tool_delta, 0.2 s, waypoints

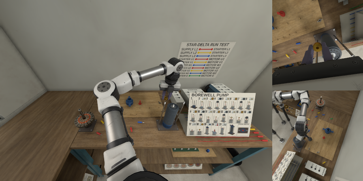R 198 396 458, -1 100 2, 100 1 -9, 26. Base. Camera 623, 0 59 80, 100 0 0

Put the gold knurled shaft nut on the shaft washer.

R448539478500499489487 B500500500
